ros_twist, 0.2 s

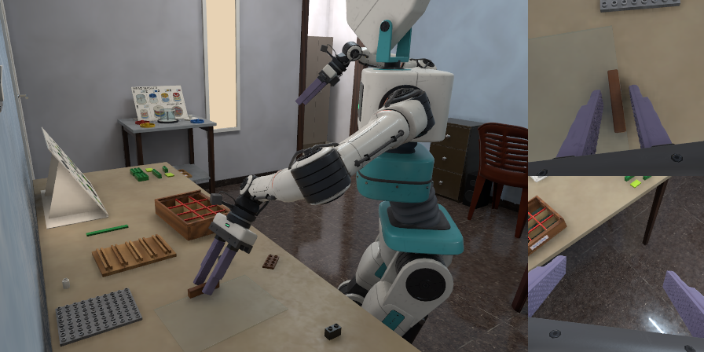R 352 -400 378, 68 3 -73, -7 -99 -11, 128. L 488 379 24, 39 43 -81, 75 -67 0, 35. Base. Camera 190 1133 553, 19 -93 -30, -98 -20 1

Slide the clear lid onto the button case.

right_twist: {linear: {x: 0.000, y: 0.000, z: 0.000}, angular: {x: 0.00, y: 0.00, z: 0.00}}
right_gripper: {position: 0.128}
left_twist: {linear: {x: 0.000, y: 0.000, z: 0.000}, angular: {x: 0.00, y: 0.00, z: 0.00}}
left_gripper: {position: 0.005}
cmd_vel: {linear: {x: 0.000, y: 0.000}, angular: {z: 0.00}}
